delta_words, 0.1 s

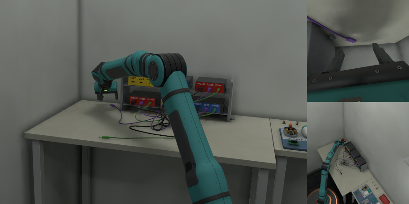R -217 509 2032, 5 71 70, -100 7 0, 77. Camera 565, 1 25 97, 100 -4 0

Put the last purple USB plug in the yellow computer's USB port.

R left 2 down 23 away 16 tipaway 4 ccw 4 tipleft 2
